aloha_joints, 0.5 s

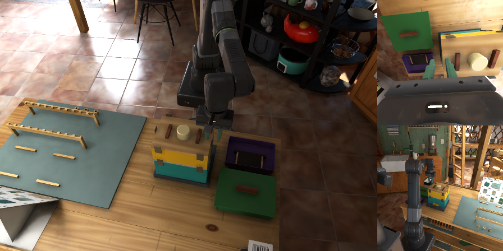R joints -20 33 63 0 84 20, 594 120 1146, 0 0 -100, 0 -100 0, 26. Torso joints 489. Base. Camera 1162 173 1893, -62 -15 -77, -22 98 -1
[-0.342, 0.571, 1.107, -0.001, 1.468, 0.341, 0.24, 0.489, 0.000, 0.000, 0.000]

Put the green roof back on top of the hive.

[-0.472, 0.777, 0.957, 0.001, 1.409, 0.471, 0.24, 0.489, 0.000, 0.000, 0.000]
